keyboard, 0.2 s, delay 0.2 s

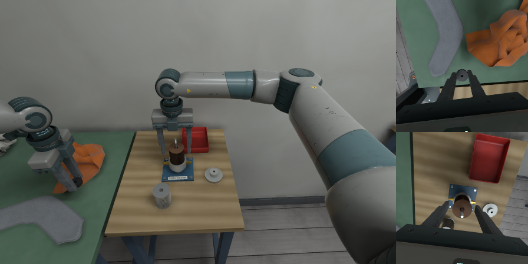R -79 499 501, 0 100 -1, 100 0 4, 81. L -394 512 368, 0 100 0, -11 0 99, 36. Base. Head -22 39. Camera 616, 0 64 77, 100 0 0

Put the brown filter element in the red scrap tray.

R> x29 L> x10
